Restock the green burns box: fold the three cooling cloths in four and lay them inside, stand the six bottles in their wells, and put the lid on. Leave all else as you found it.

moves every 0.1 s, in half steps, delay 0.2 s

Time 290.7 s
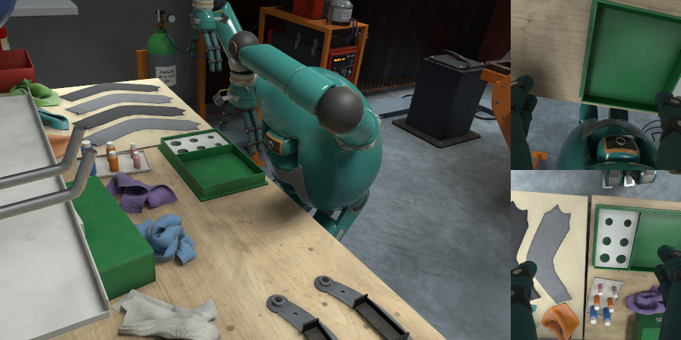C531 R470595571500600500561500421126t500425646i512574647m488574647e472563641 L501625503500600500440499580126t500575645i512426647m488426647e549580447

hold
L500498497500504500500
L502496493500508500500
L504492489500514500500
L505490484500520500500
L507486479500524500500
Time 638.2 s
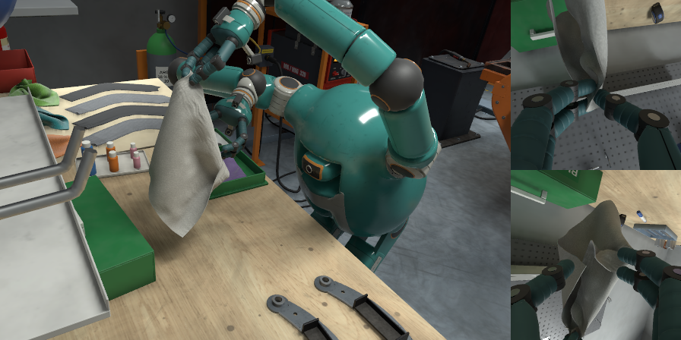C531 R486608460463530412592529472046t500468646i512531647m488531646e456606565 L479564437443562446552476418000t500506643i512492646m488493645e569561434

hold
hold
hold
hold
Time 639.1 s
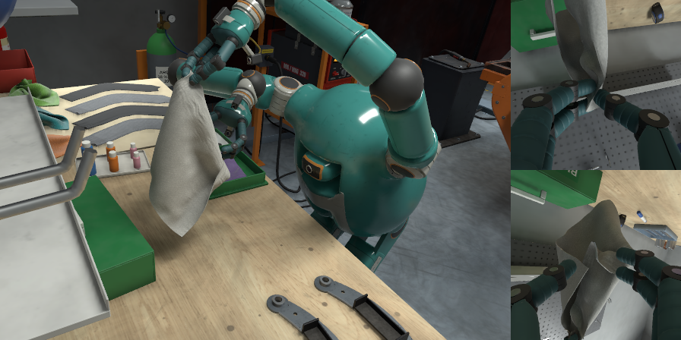C531 R485609458463530412591529472040t500472645i512529647m488529646e456606563 L479564437443562446552476418000t500506643i512492646m488493645e569561434

R494506479t500505499i500496499m500496500
R493506478t500500501i500499500m500500501
R493508478t500505500i500496500m500497500
R490510477t500500501i500500501m500499500
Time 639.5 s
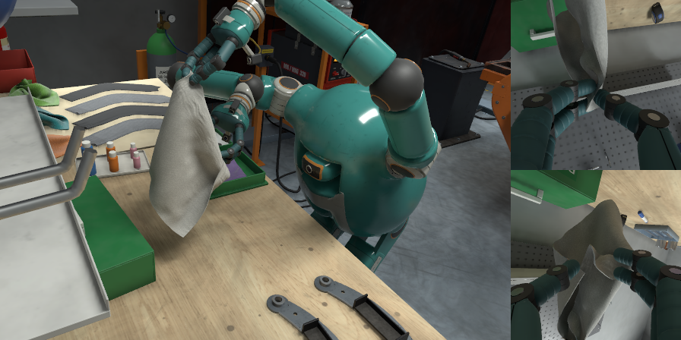C531 R484611454463530412592529472034t500475645i512526646m488526646e456608560 L479564437443562446552476418000t500506643i512492646m488493645e569561434

R491508479t500505499i500496500m500495499e501500489
R492508481t500501500i500499500m500499500
R492506483t500499500i500498500m500498500
R493502488
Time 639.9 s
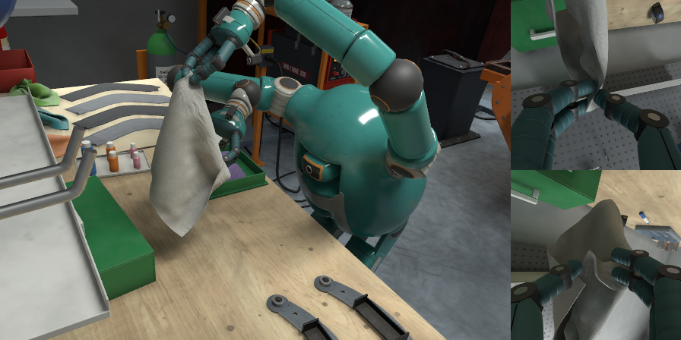C531 R482612450463530412592529472029t500477645i512524646m488524646e456609558 L478564437443562446552476418000t500506643i512492646m488493645e569561434

R495502491
hold
hold
R500500500
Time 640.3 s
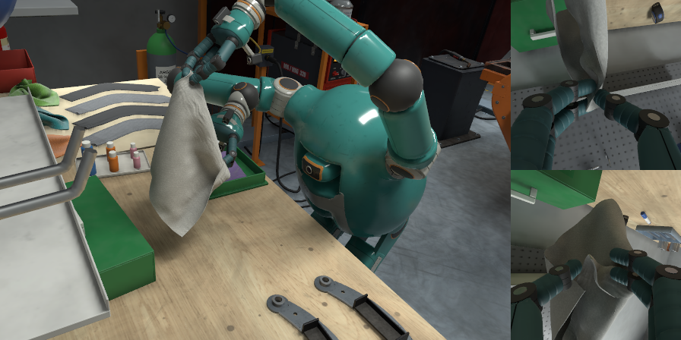C531 R481613447463530412591529472030t500476645i512523646m488523646e456610556 L479564437443562446552476418000t500506643i512492646m488493645e569561434

hold
Rt500503500i500498500m500497500
Rt500502500m500499500
Ri500498500m500498500
Rt500503500i500497500m500498500
Rt500507498i500494499m500495499
Rt500499500i500499500m500501500
Rt500504499i500497499m500497499
